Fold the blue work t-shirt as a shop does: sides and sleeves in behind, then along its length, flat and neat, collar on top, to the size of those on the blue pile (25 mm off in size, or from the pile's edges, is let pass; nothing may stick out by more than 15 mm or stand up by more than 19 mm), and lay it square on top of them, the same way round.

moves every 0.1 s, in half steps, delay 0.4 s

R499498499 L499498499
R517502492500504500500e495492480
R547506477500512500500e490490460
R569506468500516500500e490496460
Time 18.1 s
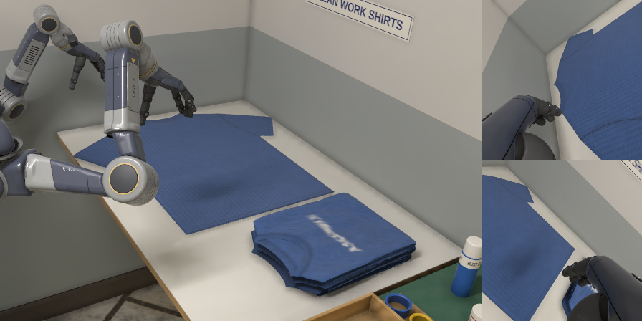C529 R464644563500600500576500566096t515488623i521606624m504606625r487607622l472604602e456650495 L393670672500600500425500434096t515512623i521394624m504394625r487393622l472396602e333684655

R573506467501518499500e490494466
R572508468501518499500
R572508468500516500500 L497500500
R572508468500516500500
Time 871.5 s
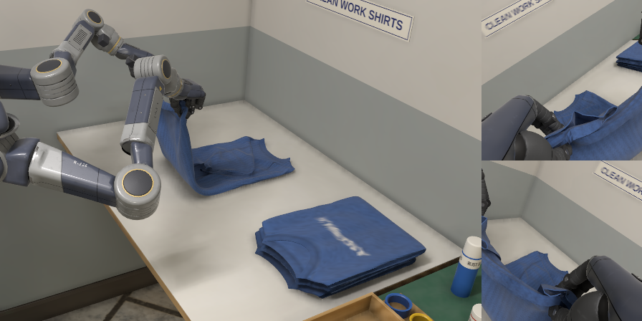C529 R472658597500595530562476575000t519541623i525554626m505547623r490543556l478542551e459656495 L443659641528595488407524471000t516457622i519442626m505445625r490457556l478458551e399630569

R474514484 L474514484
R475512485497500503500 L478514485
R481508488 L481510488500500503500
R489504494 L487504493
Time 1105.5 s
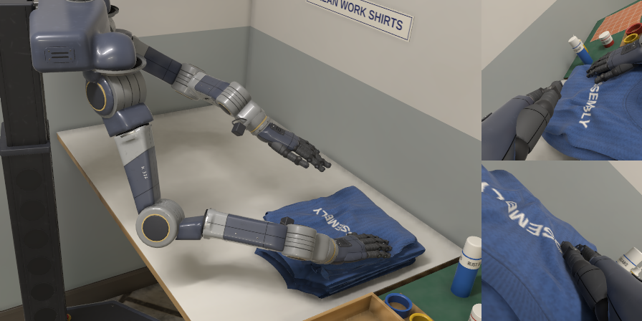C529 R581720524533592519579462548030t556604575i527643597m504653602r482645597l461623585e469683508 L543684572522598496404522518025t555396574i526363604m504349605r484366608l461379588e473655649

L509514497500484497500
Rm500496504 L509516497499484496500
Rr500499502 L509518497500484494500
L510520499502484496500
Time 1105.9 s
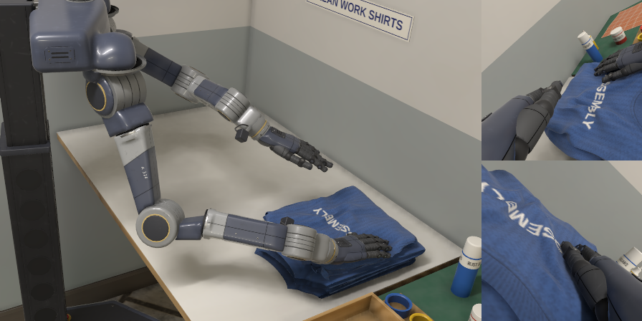C529 R581720524533592520579462548030t556604575i527644597m504654602r482645597l461623585e469683508 L545686571525597498404525509025t555396574i526363604m504349605r484366608l461379588e473656646

L511522498499484496500
L511522498499484496500
L510524499500484494500
L510524499500484494500
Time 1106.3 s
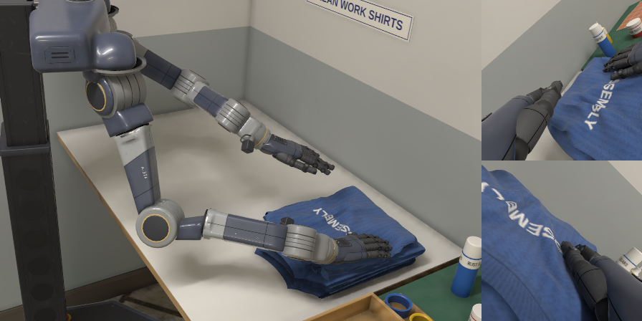C529 R581720524533592520579462548030t556604575i527643597m504653602r482645597l461623585e469683508 L547689571528596502404528497025t555396574i526363604m504349605r484366608l461379588e473657641

L511526498500484494500e502494470
Ri501495506 L513528496502486496500
L514532498502486496500
L514536498500488497500
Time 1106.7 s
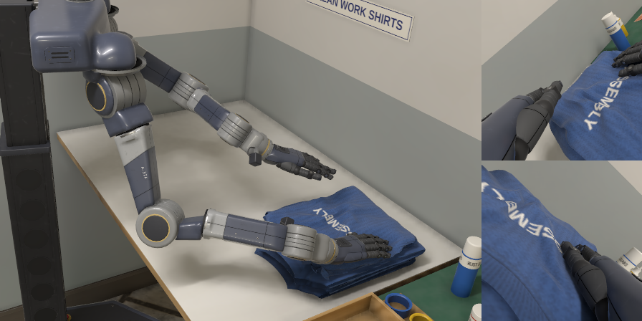C529 R581720524533592520579462548030t556604575i527643597m504653602r482645597l461623585e469683508 L550695570531595505406531485025t555396574i526363604m504349605r484366608l461379588e473658635

L513538499500490497500
L510540499500490497500
L506538500500492497500
Rm500497503r501499501 L501536499500496497500
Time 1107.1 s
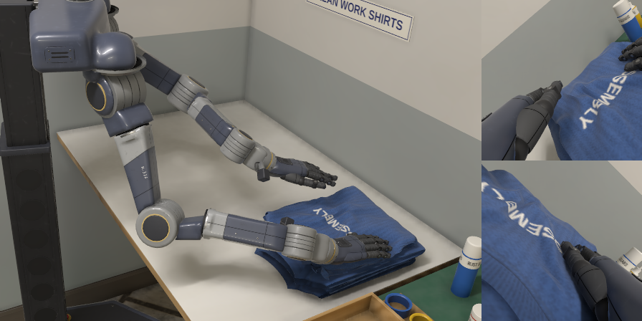C529 R581720524533592520579462548030t556604575i527644597m504653602r482645597l461623585e469683509 L553702570533594509409534475025t555396574i526363604m504349605r484366608l461379588e473657628

Ri500494505 L500534500
L499532501
Rm500497504 L499528501
L497526500
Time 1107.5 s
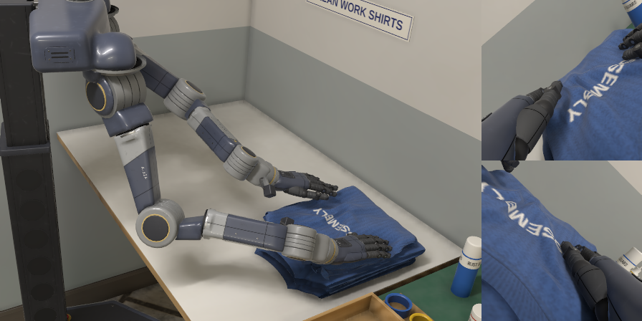C529 R581720524533592520579462548030t556604575i527643597m504653602r482645597l461623585e469683509 L556710569533594512411535470025t555396574i526363604m504349605r484366608l461379588e471658621

Ri500495506r500499502 L497522500
L499520501
hold
Rr500499501 L499510501
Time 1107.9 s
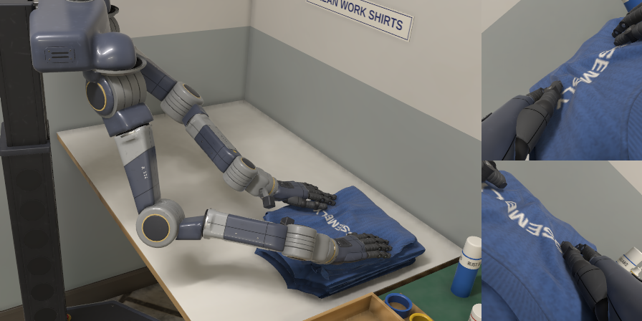C529 R582720524533592520579462548030t556604575i527643596m505654602r483645597l461623585e469683509 L556717569534593512412536470025t555396574i526363604m504349605r484366608l461379588e470659618

Rr500500499
hold
Rr500499501 L498508504498500504500
L499508501
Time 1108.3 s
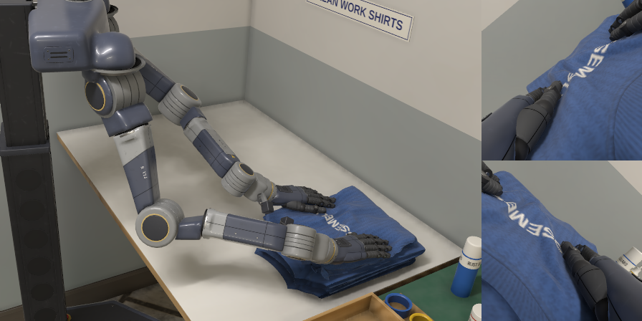C529 R581720524533593519579462548030t556604575i527643597m504654602r483645598l461623585e469683509 L556719569535593512412537470026t555396574i525361602m504348604r484364606l461379588e469659616

Ri499495506 L500506500
Rr500498502 L501506499
Rm500496503 L501506499
L500506497
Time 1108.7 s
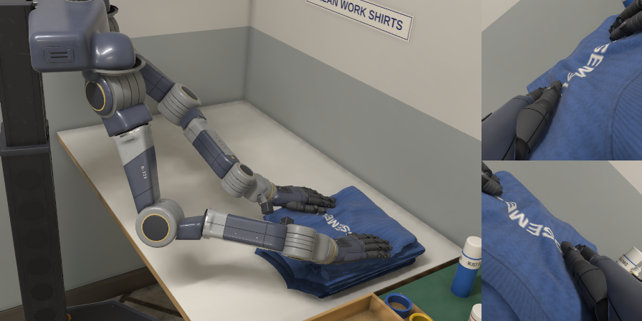C529 R581720524533593519579462548030t556604575i527643597m504654602r483646597l461623585e469683509 L556720569536592512413538469027t555396574i525361602m504348604r484364606l461379588e468660615

L502506496
Ri500495505 L502506496
L502506496
Ri501495505m500497504 L502506496
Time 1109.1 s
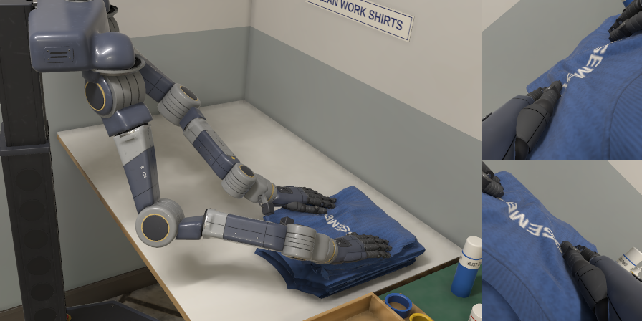C529 R581720524533592520579462548030t556604575i526644597m504653602r482645597l461623585e469683509 L556720569536592513413538469027t555396574i525361602m504348604r483364606l461379588e468659614

L503506494
L503506494
L500506494
L500506494
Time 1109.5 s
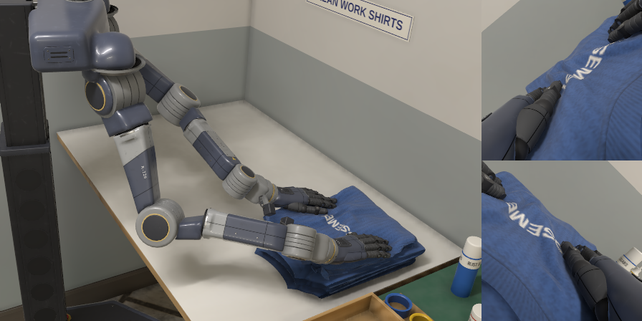C529 R581720524533592520579462548029t556604575i526643597m504653601r482645597l461623585e469683508 L557720568536592513413538469027t555396574i524361602m504348604r483363606l461379588e468658612

L500506494
L500506494
L502506493
Rm501497504 L502506493
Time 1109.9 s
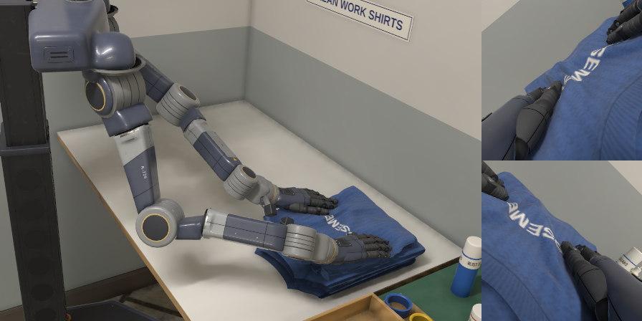C529 R581720524533593519579462548030t556604575i527643597m504653602r482645597l461623585e469683508 L557720567536592513413538469027t555396574i524361602m504348604r482363606l461379588e468658610

L502506493
L500506494
L500506494
L502506493
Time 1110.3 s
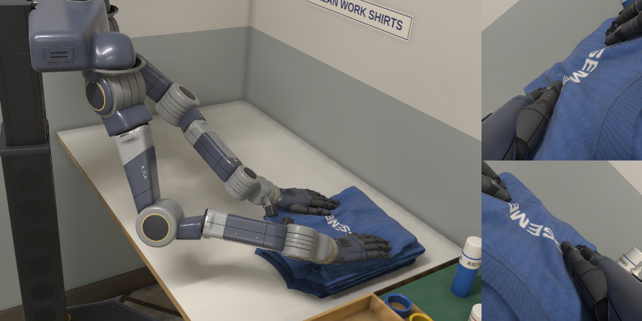C529 R581720524533593519579462548030t556604575i527643597m504653602r482645597l461623585e469683508 L558720566536592513413538468027t555396574i524361602m504348604r482363605l461379588e468657609

Ri501495505 L500506492
Rr500499502 L499506493
hold
hold
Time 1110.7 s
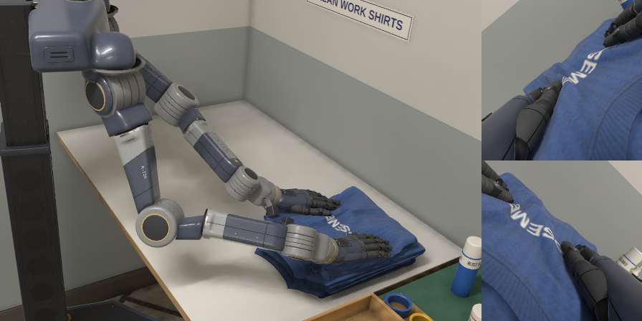C529 R581720524533593519579462548030t556604575i527643597m504653602r482645597l461623585e469683508 L559720566536592513413538468027t555396574i524361602m504348604r482363605l461379588e467656607

R497510503 L499496496
Rr499500500 L499488496
L499480499
Ri500495505m500496503 L497474500
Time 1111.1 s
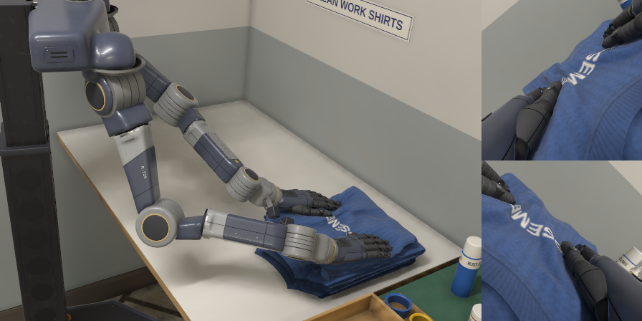C529 R581720524533592519579462547030t556604575i527643597m505653602r482645598l461623585e469683508 L559720565536593513413538468027t555396574i524360602m504348604r482363605l461379588e467655605

Rr500500499 L498470504
L500466503
Rr500499501 L497464503500502503500
Rm499497504r500498502 L494462503500506503500e516494532
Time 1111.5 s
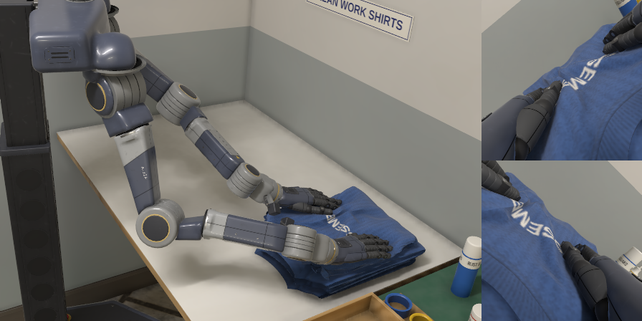C529 R582720524533592520579462548030t556604575i527643597m505654602r482646597l461623585e469683509 L559717564534593512412536469025t555396574i525362604m504348605r484366608l461379588e468655607

Ri500495506r501497503 L491462505500508503500e514496539
L490460510500508503500e513498540
L488462511498508504500
L488462511498508504500
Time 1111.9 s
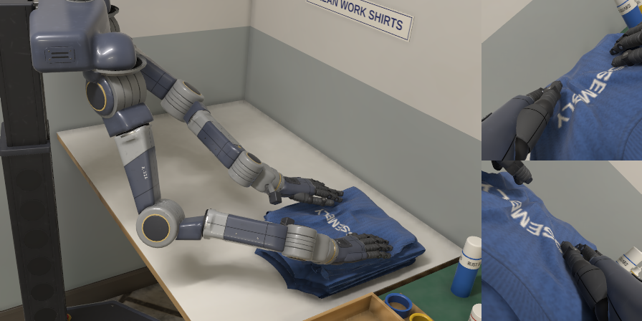C529 R582720524533592520579462548030t556604575i527644596m505653601r482646596l461623585e469683509 L558710565533594511411535470025t555396574i526363604m504348605r484366608l461379588e470655612

L487464510498512504500
Rr500499502 L487464510500516503500
L488466511501516504500
Rm500496504 L487466512500516506500
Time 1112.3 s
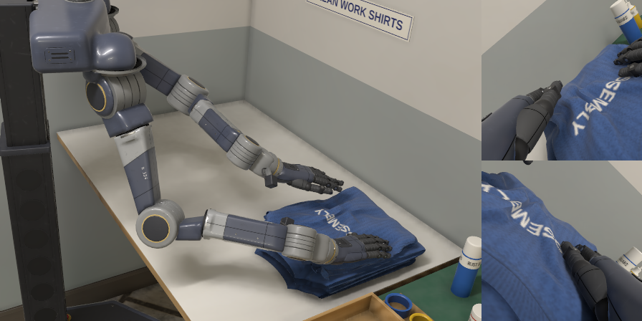C529 R581720524533592520579462548030t556604575i527644597m504653602r482645597l461623585e469684508 L556701566532594509409533476025t555396574i526363604m504348605r484366608l461379588e473655621

Ri500494506 L486466511500516506500
L486470511500516506500
Rm500497504r501498502 L486470511498516504500
L487472512498514504500e503492533
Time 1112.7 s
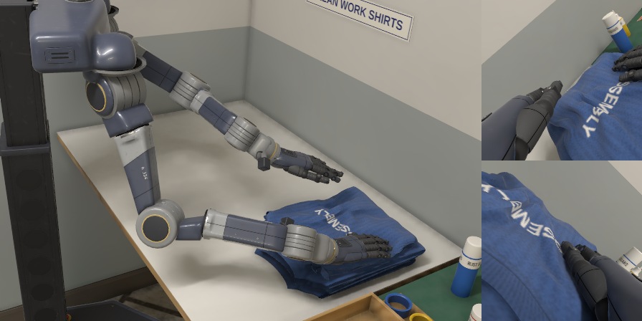C529 R581720524533592520579462548030t556604575i527644597m504653602r482645597l461623585e469684508 L554694568530595505406530486025t555396574i526363604m504348605r484366608l461379588e474655630

L486474511500514506500
L486476511501514504500
L486478511500514503500
Ri500495505 L486480511498512504500
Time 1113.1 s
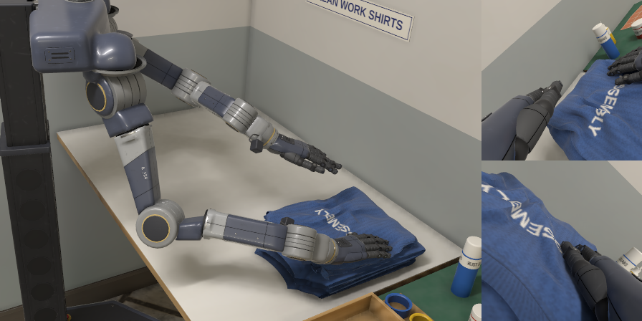C529 R582720524533592520579462548030t556604575i527643597m504653602r482645598l461623585e469684508 L551687570527596501404527498025t555396574i526363604m504348605r484366608l461379588e474655638

L487482510500512506500
L488484508500510503500
Rr500499501 L490486510500508503500
L490490507500508503500
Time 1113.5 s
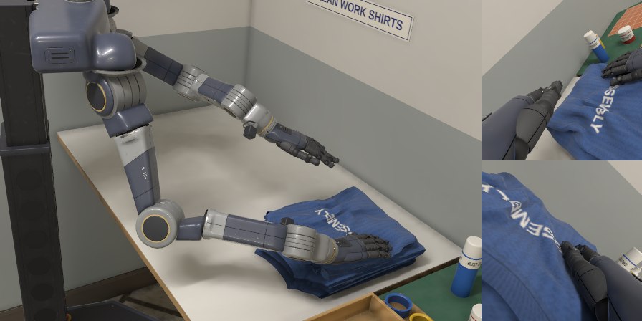C529 R582720524533592520579462548029t556604575i527643597m504653602r482644598l461623585e469684508 L548682572524597498403524508025t555396574i526363604m504348605r484366608l461379588e474654644

L494492505
L497496503500502500500
hold
Rm500497503 L500500500
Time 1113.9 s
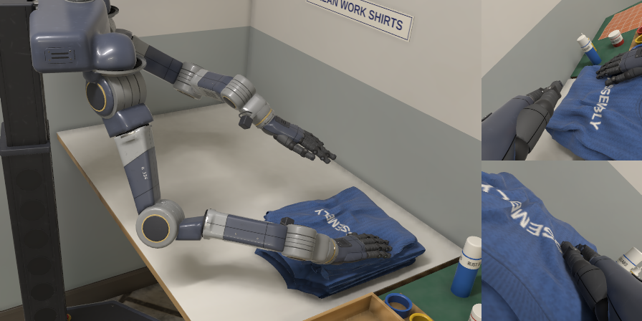C529 R582720524533592520579462548030t556604575i527643597m504653602r482645598l461623585e469684508 L545679574521598497403521515025t555396574i526363604m504348605r484366608l461379588e474653648

L499500499
L493504496500496500500
Ri500495506 L486508491499494499500
L482512487500492497500
Ri500495506 L481512485500492497500
